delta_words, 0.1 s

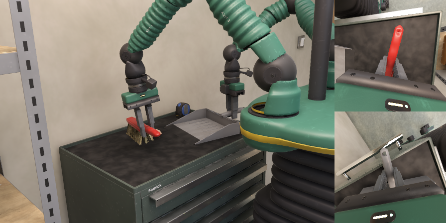R 259 434 1396, 2 100 1, 44 0 -90, 22. L -81 379 1071, 13 99 3, -90 13 -42, 21. Base. Camera 474, -1 28 96, 100 4 0

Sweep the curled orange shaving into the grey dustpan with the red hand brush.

R right 0 tipaway 0 close 22 L left 23 down 1 away 33 tipaway 2 cw 9 tipright 2 close 21 B500500500
